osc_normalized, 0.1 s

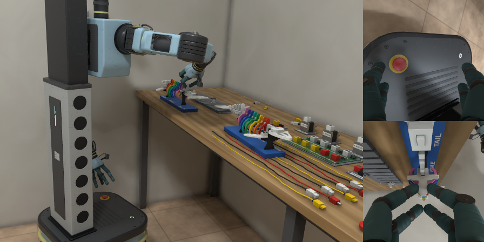R 393 -185 893, 25 72 -65, -94 34 0, 9, tips 18 -13 131, 19 12 131, -19 8 129, -19 -8 129. L 126 107 345, 19 -49 -85, -5 -87 49, 112, tips 19 66 131, 19 -66 131, -19 -66 131, -19 66 131. Base. Camera -764 -1355 1173, 67 69 -27, 73 -68 5

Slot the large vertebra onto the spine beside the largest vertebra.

[0.005, -0.002, -0.015, 0.000, 0.000, 0.000, 1.00, 0.000, 0.000, 0.000, 0.000, 0.000, 0.000, 0.000, 0.000, 0.000, 0.000, 0.000, 0.000, 0.000, 0.000, 0.000, 0.000, 0.000, 0.000, -1.00, 0.000, 0.000, 0.000, 0.000, 0.000, 0.000, 0.000, 0.000, 0.000, 0.000, 0.000, 0.000, 0.000, 0.000, 0.000]
